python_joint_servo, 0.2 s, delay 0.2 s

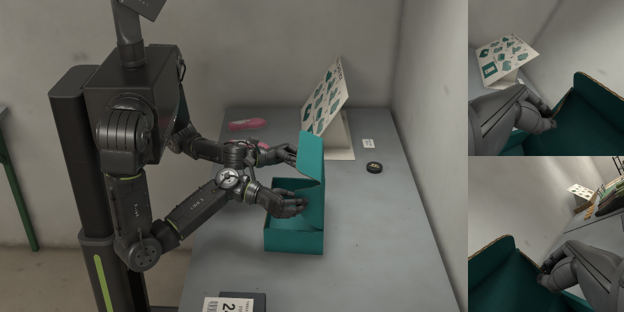R joints -5 10 -42 118 -69 -67 152, 474 -87 177, 94 30 -17, 31 -95 0, 3, tips 14 32 104, 16 48 106, 3 48 106, -10 44 103, -23 43 92. L joints -3 19 -40 120 -60 -64 152, 482 108 174, 90 -39 -18, -40 -92 0, 8, tips 13 -30 106, 16 -50 107, 3 -50 106, -10 -43 101, -23 -39 92. Torso joints 833. Base. Camera 435 -1170 990, -10 84 -53, 99 9 -5
right.servo_j([-0.081, 0.177, -0.726, 2.051, -1.203, -1.175, 2.644])
right.gripper.move(0.003)
right.move_thumb(0.014, 0.032, 0.104)
right.move_index(0.016, 0.048, 0.106)
right.move_middle(0.003, 0.048, 0.106)
right.move_ring(-0.010, 0.044, 0.103)
right.move_little(-0.023, 0.043, 0.092)
left.servo_j([-0.056, 0.326, -0.705, 2.102, -1.050, -1.111, 2.653])
left.gripper.move(0.008)
left.move_thumb(0.013, -0.030, 0.106)
left.move_index(0.016, -0.050, 0.107)
left.move_middle(0.003, -0.050, 0.106)
left.move_ring(-0.010, -0.043, 0.101)
left.move_little(-0.023, -0.039, 0.092)
torso.move(0.833)
base.move(0.000, 0.000, 0.000)

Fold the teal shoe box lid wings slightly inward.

right.servo_j([-0.107, 0.376, -0.663, 2.194, -0.923, -1.048, 2.528])
right.gripper.move(0.006)
right.move_thumb(0.014, 0.031, 0.104)
right.move_index(0.016, 0.050, 0.106)
right.move_middle(0.003, 0.049, 0.106)
right.move_ring(-0.011, 0.046, 0.103)
right.move_little(-0.023, 0.046, 0.092)
left.servo_j([-0.065, 0.544, -0.645, 2.201, -0.781, -0.968, 2.587])
left.gripper.move(0.010)
left.move_thumb(0.013, -0.028, 0.106)
left.move_index(0.017, -0.051, 0.107)
left.move_middle(0.003, -0.052, 0.106)
left.move_ring(-0.010, -0.045, 0.101)
left.move_little(-0.023, -0.041, 0.092)
